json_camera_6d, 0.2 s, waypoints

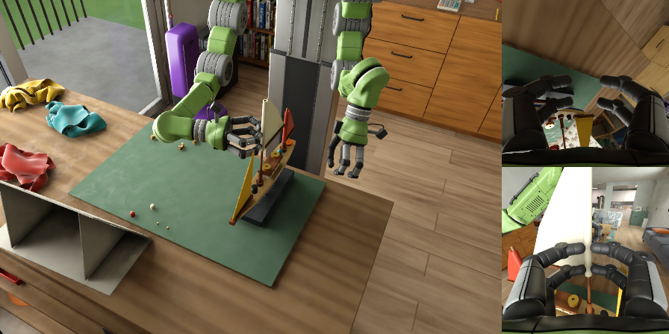R 34 -75 1035, 99 12 -11, -16 65 -74, 5, tips 19 -7 130, 18 14 131, -18 15 131, -18 -7 130. L 232 15 1053, -21 92 35, 9 37 -92, 37, tips 19 27 131, 18 -26 131, -18 -26 131, -18 26 131. Base. Camera 935, 1 -72 -69
{"right": {"position": [0.034, -0.075, 1.035], "rotation": [0.015, -0.747, -0.665, -0.161, 0.654, -0.739], "gripper": 0.005, "thumb": [0.019, -0.007, 0.130], "index": [0.018, 0.014, 0.131], "middle": [-0.018, 0.015, 0.131], "ring": [-0.018, -0.007, 0.130]}, "left": {"position": [0.232, 0.015, 1.053], "rotation": [0.974, 0.158, 0.161, 0.093, 0.369, -0.925], "gripper": 0.037, "thumb": [0.019, 0.027, 0.131], "index": [0.018, -0.026, 0.131], "middle": [-0.018, -0.026, 0.131], "ring": [-0.018, 0.026, 0.131]}, "base": [0.000, 0.000, 0.000]}

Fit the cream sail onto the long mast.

{"right": {"position": [0.032, -0.061, 1.048], "rotation": [0.018, -0.746, -0.665, -0.162, 0.654, -0.739], "gripper": 0.000, "thumb": [0.018, -0.001, 0.125], "index": [0.017, 0.005, 0.126], "middle": [-0.018, 0.004, 0.123], "ring": [-0.019, 0.003, 0.124]}, "left": {"position": [0.232, 0.015, 1.053], "rotation": [0.974, 0.158, 0.160, 0.092, 0.369, -0.925], "gripper": 0.037, "thumb": [0.019, 0.027, 0.131], "index": [0.018, -0.026, 0.131], "middle": [-0.018, -0.025, 0.130], "ring": [-0.018, 0.026, 0.131]}, "base": [0.000, 0.000, 0.000]}
